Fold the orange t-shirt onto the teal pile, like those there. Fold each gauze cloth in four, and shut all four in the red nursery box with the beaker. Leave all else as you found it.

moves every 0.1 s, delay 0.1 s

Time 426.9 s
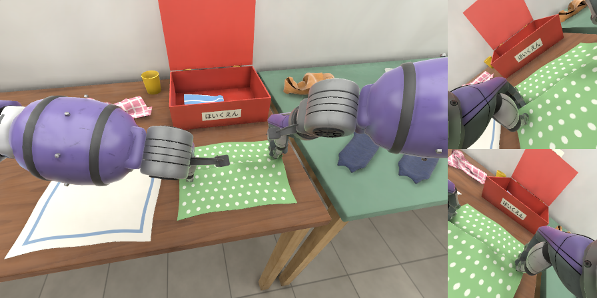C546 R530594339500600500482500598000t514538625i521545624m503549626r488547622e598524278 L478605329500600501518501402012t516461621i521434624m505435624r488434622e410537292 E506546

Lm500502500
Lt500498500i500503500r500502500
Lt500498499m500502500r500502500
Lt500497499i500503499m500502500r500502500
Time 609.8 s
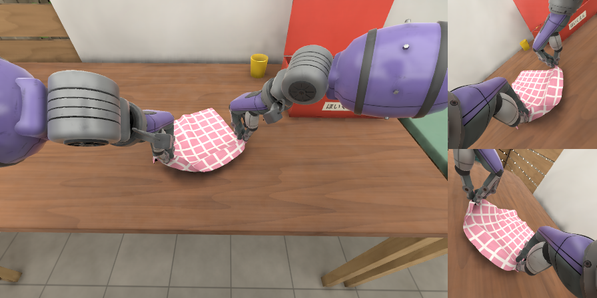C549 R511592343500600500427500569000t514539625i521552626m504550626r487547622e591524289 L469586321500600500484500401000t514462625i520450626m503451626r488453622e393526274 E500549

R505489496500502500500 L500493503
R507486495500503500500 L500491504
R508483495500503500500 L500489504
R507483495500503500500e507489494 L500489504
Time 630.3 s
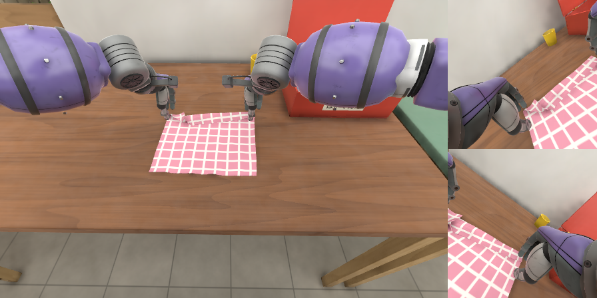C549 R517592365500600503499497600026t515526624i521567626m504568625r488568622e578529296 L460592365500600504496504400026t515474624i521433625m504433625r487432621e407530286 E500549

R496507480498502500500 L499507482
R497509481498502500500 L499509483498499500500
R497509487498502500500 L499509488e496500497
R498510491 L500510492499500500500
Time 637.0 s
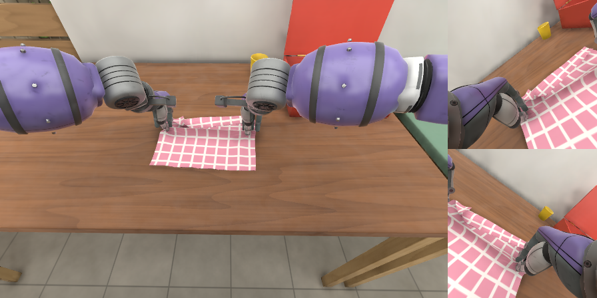C549 R515598355500600500503500600000t515538625i522552626m504551626r488547622e580532295 L459598356500600501497501400000t515458622i521444625m504446624r487448621e403532283 E500549

R500492500 L500492500
R500494500 L500494500e501493501
R500497500 L500497500
hold
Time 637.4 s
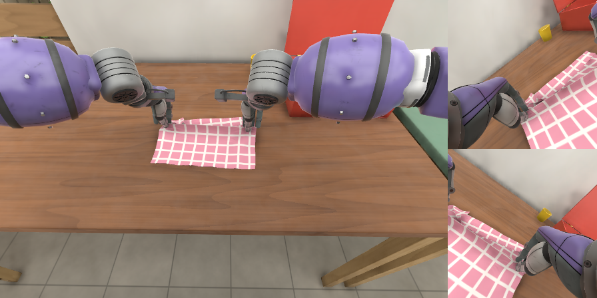C549 R515595355500600500503500600000t515538625i522552626m504551626r488547622e580530295 L460595357500600501497501400000t515458622i521444625m504446624r487448621e403530283 E500549

hold
R500497500 L500497500
R500494500 L500494500
R500489500 L499489500
R501486501 L499486500
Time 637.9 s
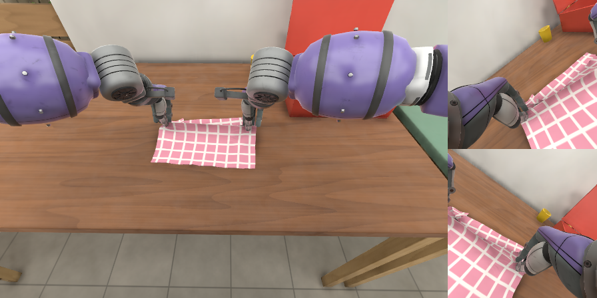C549 R515593355500600500503500600000t515538625i522552626m504551626r488547622e580530295 L460594357500600500497500400000t515458622i521444625m504446624r487448621e403529283 E500549

R501483501 L499484500
R500484500 L500484500
R500485500e501488499 L500484500
R500485501 L500485499
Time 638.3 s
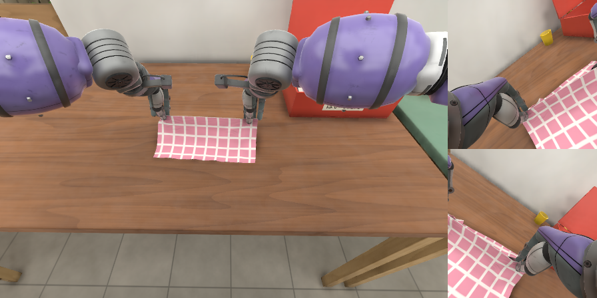C549 R515587355500600500503500600000t515538625i522552626m504551626r488547622e581527294 L459587356500600501497501400000t515458622i521444625m504446624r487448621e402526282 E500549

R500484501 L500484500
R500484501 L499484500
R501484501500499499500 L499484500500499500500
R501484501 L500485500
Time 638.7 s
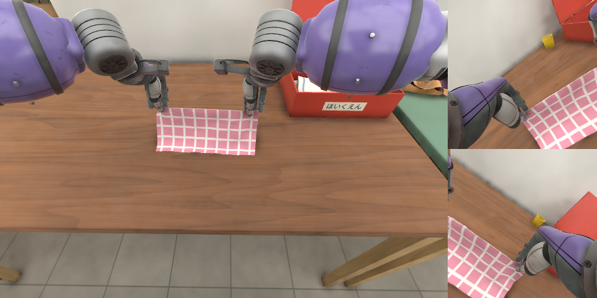C549 R515581355500600500503500600000t515538625i522552626m504551626r488547622e581522294 L459581356500600501497501400000t515458622i521444625m504446624r487448621e402524282 E500549

R500484501 L500484500
R500485501 L500484500t501493498
R500484501500499500500 L500484500499499501500e501489500
R500484501 L500485500
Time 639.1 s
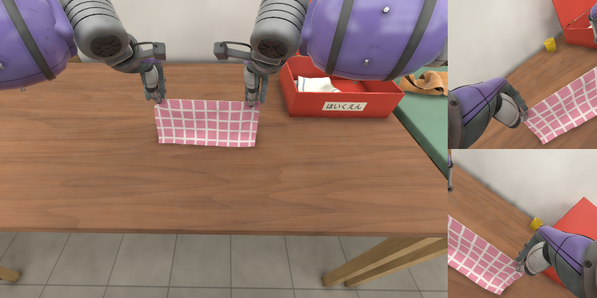C549 R515575356500600500502500600000t515538625i522552626m504551626r488547622e581519294 L459575356500600501497501400000t515458622i521444625m504446624r487448621e401521281 E500549

R501485501500499500500 L500485500500499500500m500501500
R500484502500499500500 L500484500t501493497
R500484502 L499484500500498500500
R500485502500498500500 L500484500
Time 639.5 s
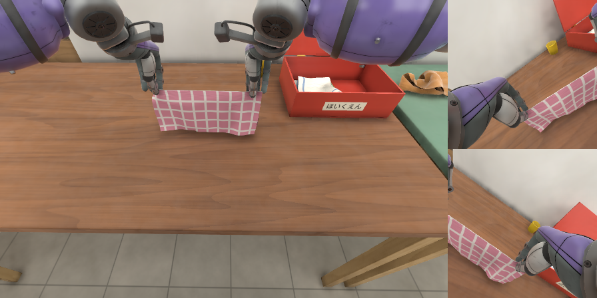C549 R515568356500600500501500600000t515538625i522552626m504551626r488547622e581516293 L459568356500600500499500400000t515457623i521443625m504447624r487448621e402518281 E500549

R500488501 L500488500i499507498
R500491501 L500492500500499500500
hold
R500499500 L500498500
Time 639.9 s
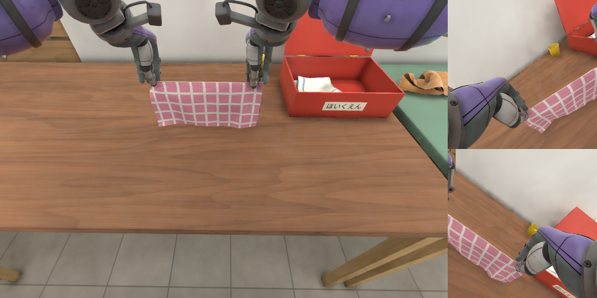C549 R515562357500600500499500600000t515538625i522552626m504551626r488547622e581514293 L459563356500600500501500400000t515458622i521443625m504447624r487448621e402516281 E500549

Lr500501500
hold
hold
hold
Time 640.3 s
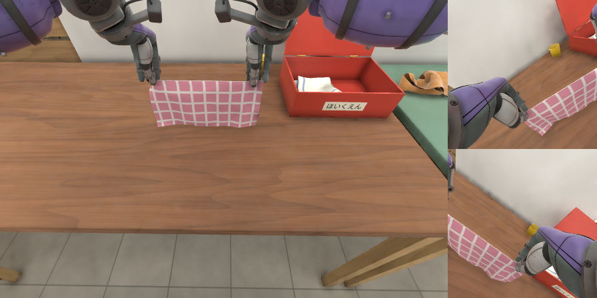C549 R515562357500600500499500600000t515538625i522552626m504551626r488547622e581514293 L459562356500600500501500400000t515458622i520444625m504447624r487449621e403515281 E500549

hold
hold
hold
hold
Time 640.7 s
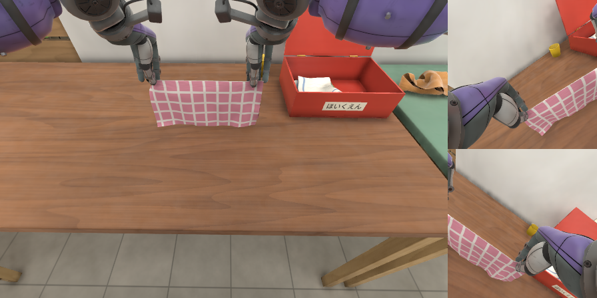C549 R515562357500600500499500600000t515538625i522552626m504551626r488547622e581514293 L459562356500600500501500400000t515458622i520444625m504447624r487449621e403515281 E500549

hold
hold
R500500504 L500500504
R500500508 L500501508
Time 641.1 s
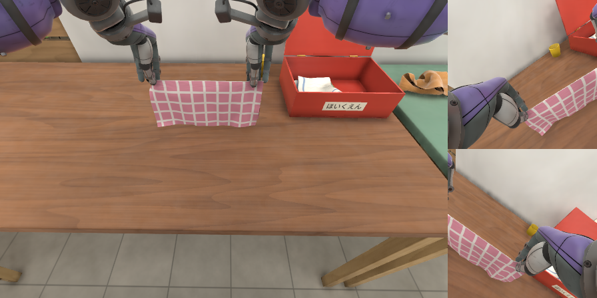C549 R515562357500600500499500600000t515538625i522552626m504551626r488547622e581514293 L459562356500600500501500400000t515458622i520444625m504447624r487449621e403515281 E500549

R500501512 L500501513
R501502515 L500502515
R500502515 L500502515e508500506
R500503513 L500503513e507500505
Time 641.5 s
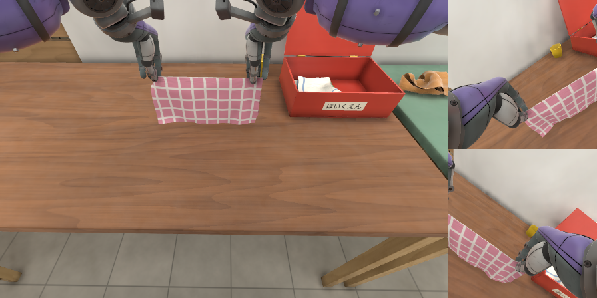C549 R515562361500600500499500600000t515538625i522552626m504551626r488547622e579515294 L459563361500600500501500400000t515458622i520444625m504447624r487449621e405516283 E500549

R500503511 L500503511e506499504
R500504508 L500504508
R500504505 L500504505
R500506502 L500506501
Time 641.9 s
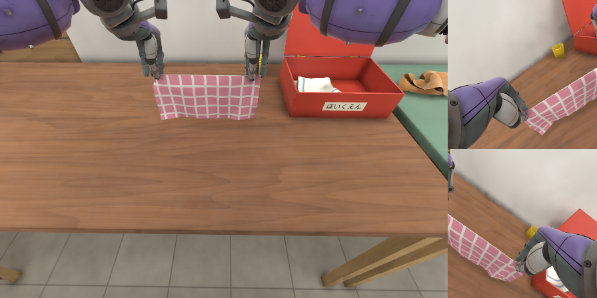C549 R515564366500600500499500600000t515538625i522552626m504551626r488547622e576516295 L459564365500600500501500400000t515458622i520444625m504447624r487449621e408516285 E500549

R500507499501500500500 L500507499502500500500
R500508497502500500500 L500509497503500500500
R501510496503501500500 L500510496503500500500
R500511495504501500500 L500511495503500500500
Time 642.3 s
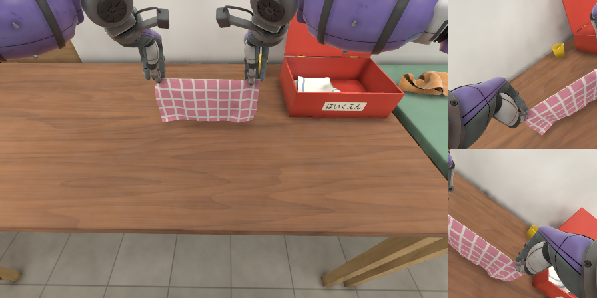C549 R515567366500600501499499600000t515538625i522552626m504551626r488547622e576517295 L459567366500600502501502400000t515458622i520444625m504447624r487449621e407518285 E500549

R500512494504501500500 L499512495503500500500
R500512494503501500500 L499511494503500500500
R501511494503501500500 L500511493504500500500
R500511493504501500500 L500511492504500500500
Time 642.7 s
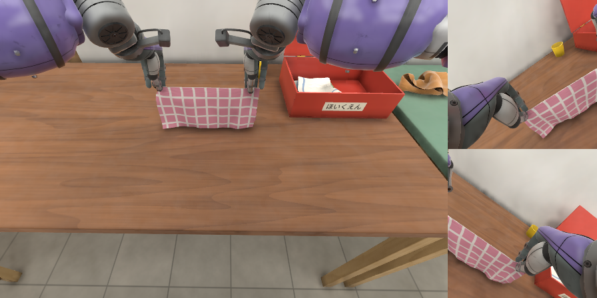C549 R515572364500600506500494600000t515538625i522552626m504551626r488547622e579520295 L459572364500600506501506400000t515458622i520444625m504447624r487449621e405520284 E500549

R500511491504501500500 L500512492504500500500
R500511491504502500500 L500511492504500500500
R501511491504502500500 L500511491504500500500
R500511491503501500500 L500511490503500500500
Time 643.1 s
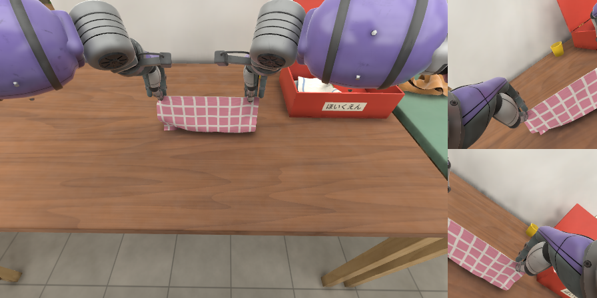C549 R515576361500599512502488599000t515538625i522552626m504551626r488547622e581522294 L459577361500599512501512401000t515458622i520444625m504447624r487449621e402523282 E500549

R500511490503501500500 L500512490503500500500e495504496
R500511490503501499500e503503499 L499511490503500500500
R500512490503501499500 L500510490503500500500
R500510490503501500500 L500511489503500500500
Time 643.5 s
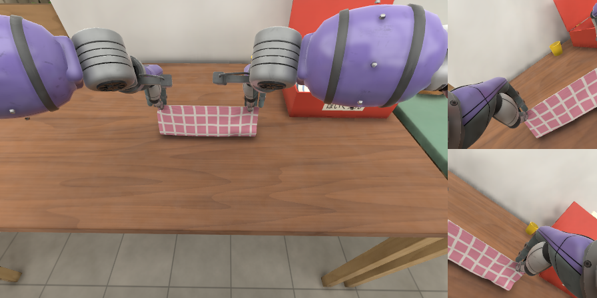C549 R515580358501599516504484599000t515538625i522552626m504551626r488547622e582524294 L459580357500599517501517401000t515458622i520444625m504447624r487449621e399525279 E500549

R500511489503501500500 L500511489503500500500
R500510490504501500500 L500511490503500500500
R500511489504501500500 L500511490503500500500
R500511489503501500500 L500510489504500500500
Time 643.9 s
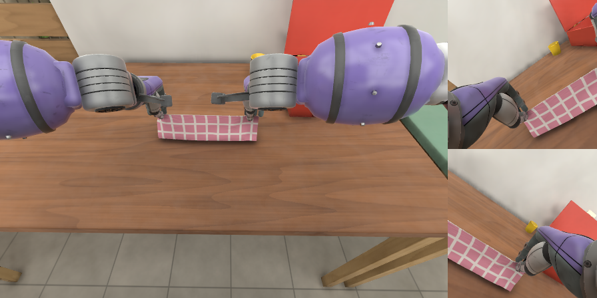C549 R515584353501598522505478597000t515538625i522552626m504551626r488547622e583526293 L459585352499598522501522402000t515458622i520444625m504447624r487449621e397528277 E500549

R500510489503501499500 L500510488504500500500
R500509489503501499500 L500510489503500500500
R500510489503501500500 L499510489503500500500
R500510489503501500500 L500510489503500500500e495504495
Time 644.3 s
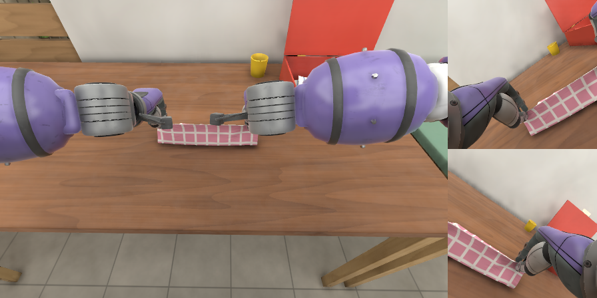C549 R515588349502596526506474596000t515538625i522552626m504551626r488547622e584529293 L459589348499596527501527404000t515458622i520444625m504447624r487449621e395532275 E500549

R500510489503501500500 L500510489503500500500
R500510489503501500500 L500509490503500500500
R500510490502501499500 L500509490502500500500
R500509490502501499500 L500509490502500500500
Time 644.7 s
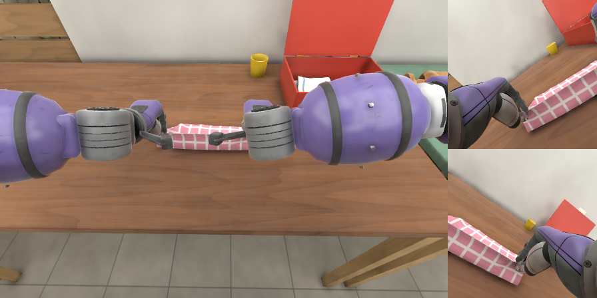C549 R515593344502595531508469595000t515538625i522552626m504551626r488547622e584533293 L459593344499595531501531405000t515458622i520444625m504447624r487449621e394535274 E500549

R500508490502500500500 L500509490502500500500
R500508490502500500500 L500509490502500500500
R500508491 L500508490
R499508491 L500507491
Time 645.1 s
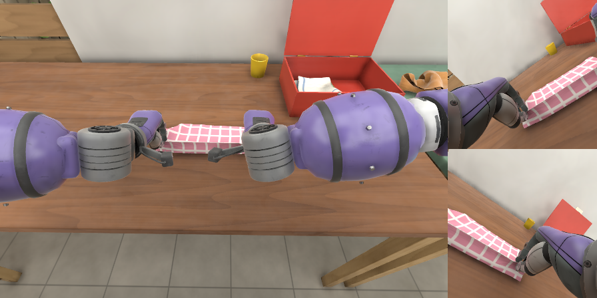C549 R516596340503594533508466594000t515538625i522552626m504551626r488547622e584536293 L459597340499594534501534406000t515458622i520443625m504447624r487449621e393538272 E500549

R500507491 L500507491
R500506492 L500506492
R500505493 L500505493
R500503495 L499503496
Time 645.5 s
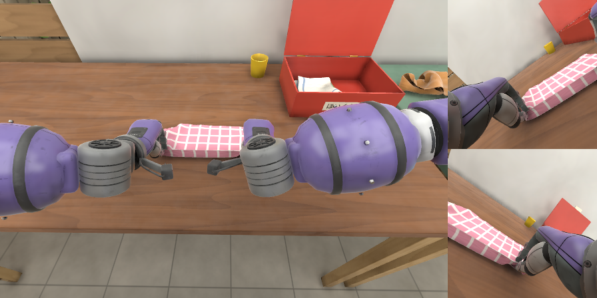C549 R515599337503594534508466594000t515538625i522552626m504551626r488547622e583538292 L460599336499594534501534406000t515458622i520443625m504447624r487449621e392540271 E500549

R501502498 L499502498
hold
hold
R500500500
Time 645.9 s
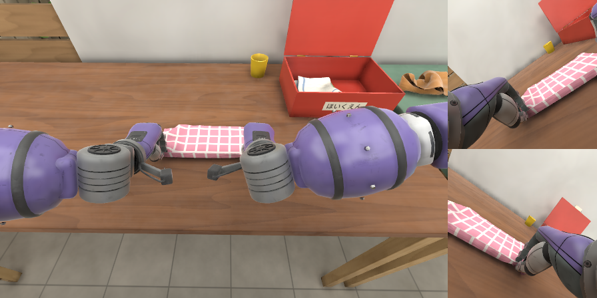C549 R516600335503594534508466594000t515538625i522552626m504551626r488547622e584539292 L459600335499594534501534406000t515458622i520443625m504447624r487449621e392540270 E500549

hold
Rt501510496i499496498m500501498r499506500 Lt501498499i500502499m500496501r500495501
Rt501496499i499509500m500511500r499513501 Lt500510502i501494500m500489502r500491500
Rt500487499i499511499m500516500r499521500 Lt500517502i501488500m500485502r500482501
Rt500484500i500517500m500516500r500517500 Lt500517502i500487501m500488501r500486500
Rt500488501i500513500m500509500r501511499 Li500492500m500493500r500490500
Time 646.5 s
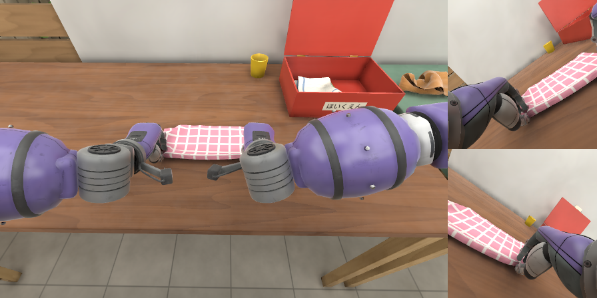C549 R516600335503594534508466594008t515536624i521557626m504560625r487559622e583539292 L459600335499594534501534406012t515465624i521439625m504438625r487440622e392540270 E500549

Rt500495500i500507500
hold
hold
hold
hold
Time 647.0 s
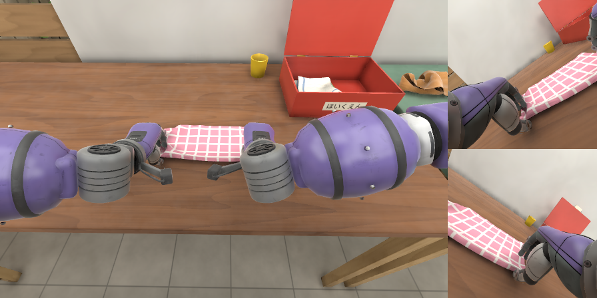C549 R516600335503594534508466594030t515524624i521569625m504569625r488570621e583539292 L459600335499594534501534406030t515475624i521431625m504431625r487430622e392540270 E500549

hold
R500499499 L500500499
R500499499499500500500e500496501 L500499498499500500500
R500499499e500495501 Le500496501
R500500498499499500500 L500499499499500500500
R500500498498499501500 L501500499498500500500
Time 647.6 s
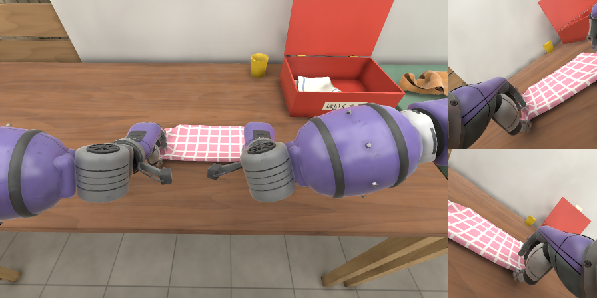C549 R516600335503594533508467594030t515524624i521569625m504569625r488570621e583538293 L459600334499594533501533406030t515475624i521431625m504431625r487430622e392540270 E500549

R500500498497499501500 L501500498497500500500
R499499498497499500500 L500499498497500500500
R500499498496499500500 L500499498496500500500
R500499498496499500500 L500499497496500500500
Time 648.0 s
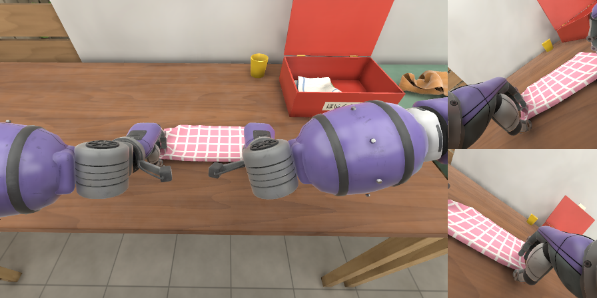C549 R515600334503596529507471595030t515524624i521569625m504569625r488570621e584537292 L459600333499596530501530404030t515475624i521431625m504431625r487430622e392539271 E500549

R501499497495499501500 L500500497495500500500
R500500495495498501500 L500500496495500500500
R500501494495498500500 L500500495495500500500
R500501494495498500500 L500501493494500500500
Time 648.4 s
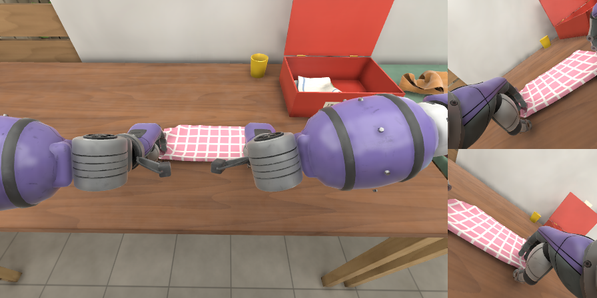C549 R516600332501597522505478597030t515524624i521569625m504569625r488570621e586535292 L460600332500597523501523403030t515475624i521431625m504431625r487430622e392537271 E500549

R500501494494499500500 L500501493494500500500
R500501494494499500500 L500501494494500500500
R500500495494498500500 L500500495495500500500
R500499496495498501500 L500499496495500500500
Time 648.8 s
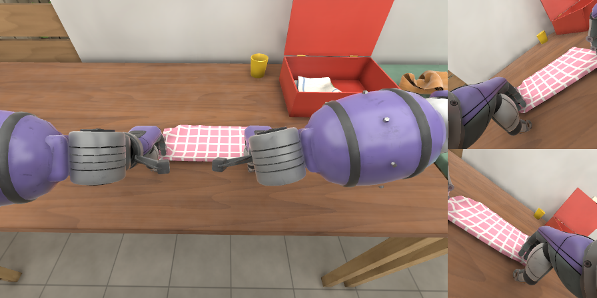C549 R516600329501599515504485599030t515524624i521569625m504569625r488570621e587534291 L460600329500599516501516401030t515475624i521431625m504431625r487430622e391536271 E500549

R500496497495499501500 L500496497495500500500
R500493497495499500500 L500493498495500500500
R500489498496499500500 L500489498496500500500e500490501
R500487499496499500500 L500487498496500500500e500488501
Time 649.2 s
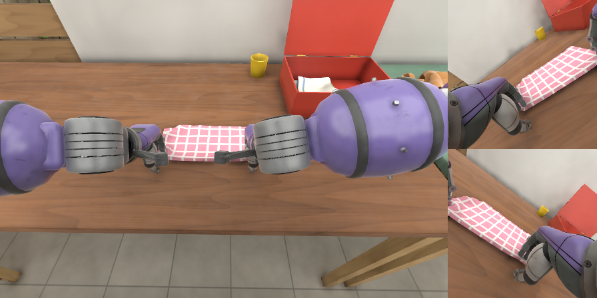C549 R516598327500600507501493600030t515524624i521569625m504569625r488570621e588532291 L460598327500600508501508400030t515475624i521431625m504431625r487430622e391534271 E500549

R500488499497499500500 L500489499497500500500
R500491500498499500500 L500492500498500500500
L500496500
R501499500 L500498500499500500500
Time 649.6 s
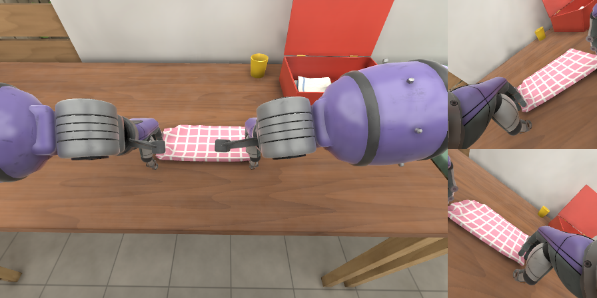C549 R515594327500600504500496600030t515524624i521569625m504569625r488570621e589529290 L460594327500600504501504400030t515475624i521431625m504431625r487430622e391531271 E500549

hold
hold
R502497500499500500500 L502497501500503500500t500503500i500498500m500498500r500498500
R506494500499499500500 L503495502500507500500t500508500i500492500m500492500r500492500
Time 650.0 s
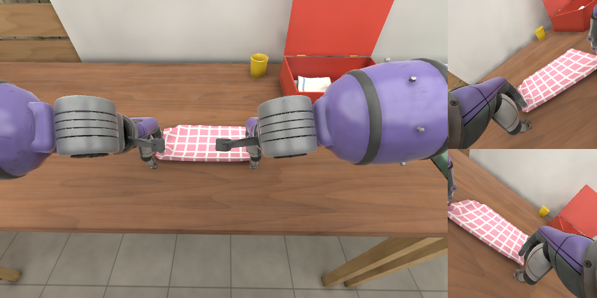C549 R516594327500600504500496600030t515524624i521569625m504569625r488570621e589529290 L460594327500600503501503400030t515476624i521431625m504431625r487430622e391530271 E500549

R510490500499498500500 L505491505499512500500t500513500i500487500m500487500r500487500
R513489500499498500500 L507489506499515500500t500516500i500484500m500484500r500486500
R514487500499498500500 L508488507499516500500i500489500m500489500r500489500
R515488499498498500500 L508489506499516501500
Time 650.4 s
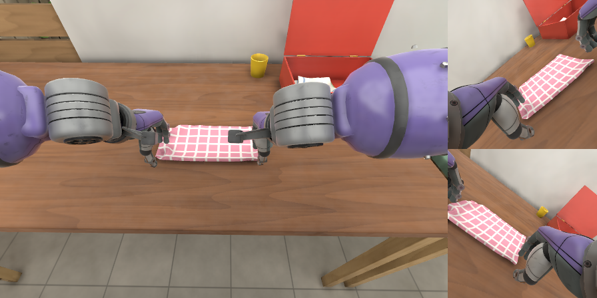C549 R519590327500600502498498600030t515524624i521569625m504569625r488570621e593526287 L462591328500600503486503401054t515487625i521419625m504418625r487418622e391528270 E500549

R515488500498498500500 L508490507499516501500
R515489500499498500500 L508492506499517500500e501491501
R514490499499498500500 L508495507499517500500
R514491499500498500500 L509497507499517500500
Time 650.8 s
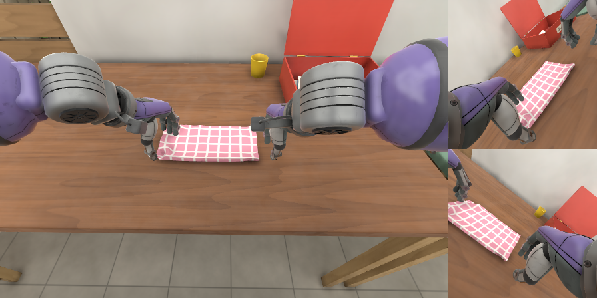C549 R526585327500600500495500600030t515524624i521569625m504569625r488570621e599524282 L465587331500600501460501408066t515494625i521413625m504413625r487412622e391525271 E500549

R515492499500498500500 L510499508500517500500
R515492500500498500500 L509500508500517499500
R515492500500498500500 L509501507500517499500
R515492499 L510500507500517500500
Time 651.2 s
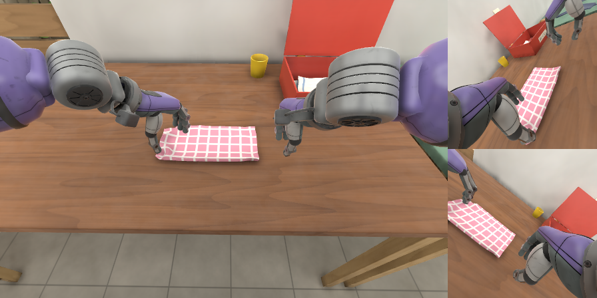C549 R532582327500600500492500600030t515524624i521569625m504569625r488570621e605522277 L469586334500600500439500421066t515494625i521413625m504413625r487412622e393524273 E500549

R515493499500498500500 L511500508500516500500
R515493499 L511501508500516500500e511498511
R515493499500498500500 L510502509500517500500
R515494499500498499500 L510501509500517500500
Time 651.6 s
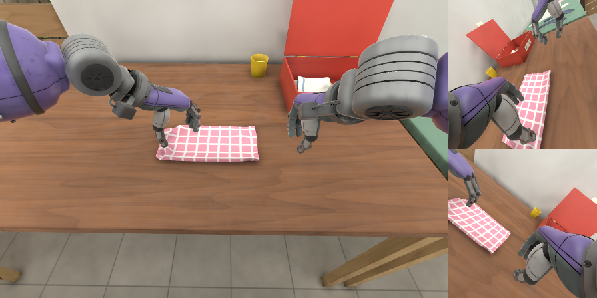C549 R539579326500600500489500599030t515524624i521569625m504569625r488570621e610522271 L474587338500600500422500437066t515494625i521413625m504413625r487412622e397524277 E500549

R515495499499498500500 L511502509500517500500
R514494499499498500500 L511503508501517500500
R515494499500498500500 L511503509501517500500
R515495499500498500500 L511503509500517500500
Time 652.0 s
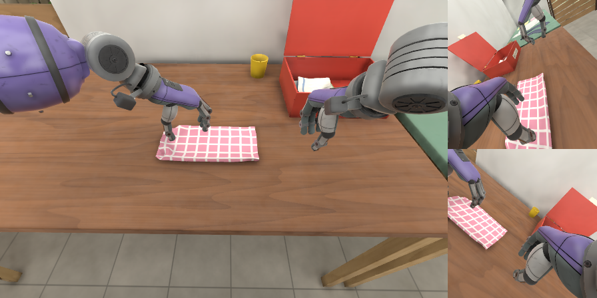C549 R545576326500600499486501599030t515524624i521569625m504569625r488570621e614522265 L478588341500600500409500458066t515494625i521413625m504413625r487412622e402527282 E500549

R515496499500498500500 L512504509500517500500
R515496499500498500500 L512505509501517500500
R515496499500498500500 L512506510501517500500
R514497499 L512507510500516500500
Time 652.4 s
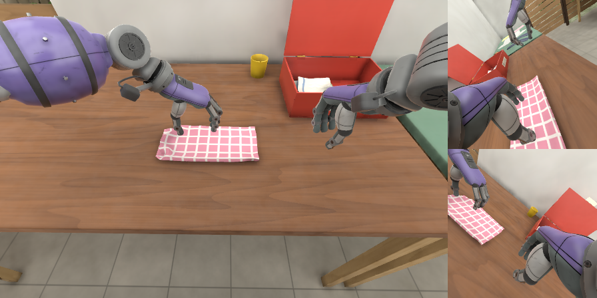C549 R551575325500600500483500599030t515524624i521569625m504569625r488570621e618522259 L483589345501600500402501482066t515494625i521413625m504413625r487412622e410532288 E500549

R511498499500499500500 L510506508500513501500
R509499499500499500500 L508504506500510500500
hold
hold
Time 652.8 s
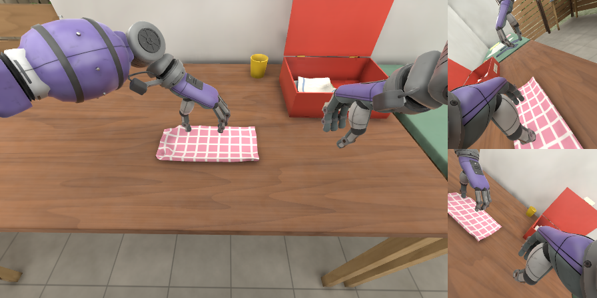C549 R555574325500600500482500598030t515524624i521569625m504569625r488570621e620523255 L487591348501600499400501499066t515494625i521413625m504413625r487412622e419536293 E500549

hold
hold
L501503500e500497501
Re499497500 L501507500500501500500
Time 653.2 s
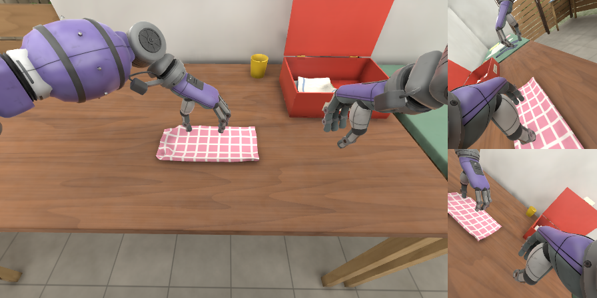C549 R555574325500600500482500598030t515524624i521569625m504569625r488570621e620523255 L487591348501600500400501499066t515494625i521413625m504413625r487412622e419536293 E500549

L502512500
L503514501501501500500
L503517501500501501500
L502514501500501500500
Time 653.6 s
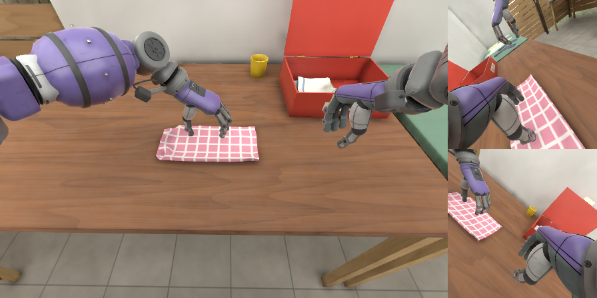C549 R555574325500600500482500598030t515524624i521569625m504569625r488570621e620522255 L488597348500600500400500500066t515494625i521413625m504413625r487412622e421537293 E500549

L501512500500501500500
L501510500
L501508500
L501506500
